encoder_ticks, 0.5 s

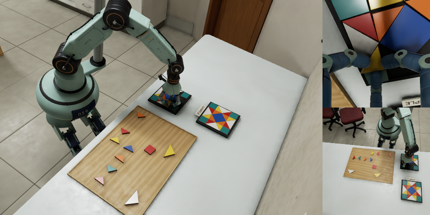R joints -41 29 102 -11 43 -9, 355 325 32, 0 -1 -100, 54 84 -1, 18, tips 0 -18 132, 14 8 132, -14 8 132. Torso joints 175. Base. Camera 987 -475 1036, -45 53 -72, 70 71 8
1583,2373,3205,1923,2532,1945,18,0,-18,132,14,8,132,-14,8,132,175,0,0,2048

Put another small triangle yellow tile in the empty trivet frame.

1586,2395,3183,1930,2549,1936,4,0,-13,129,7,3,127,-8,4,127,175,0,0,2048
